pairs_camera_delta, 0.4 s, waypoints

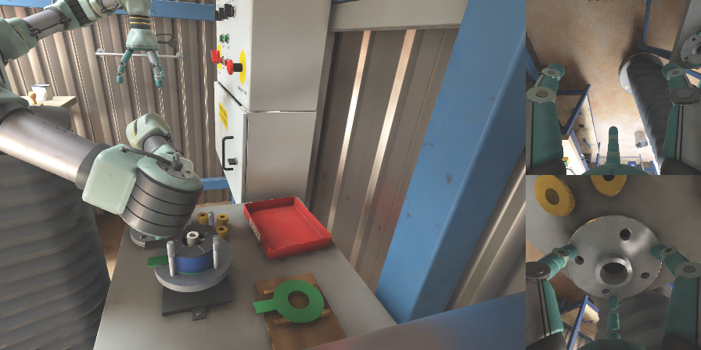R -266 120 722, -5 90 43, -69 28 -67, 114, tips 0 -65 147, 56 33 146, -57 33 146. L -379 -312 909, -5 90 43, 71 34 -62, 142, tips 0 82 147, 71 -41 147, -71 -41 147. Base. Camera 462, 5 -90 -43

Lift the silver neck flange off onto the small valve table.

R: position x=+1 y=-10 z=-4 rotation rx=-0.1 ry=-0.1 rz=+0.1 grip=-42 thumb thumb_x=+0 thumb_y=+9 thumb_z=+0 index index_x=-14 index_y=-8 index_z=+0 middle middle_x=+14 middle_y=-8 middle_z=+0 | L: position x=+0 y=+0 z=+0 rotation rx=-0.1 ry=+0.1 rz=-0.1 | base forward=+0 left=-1 turn_left=+0.0
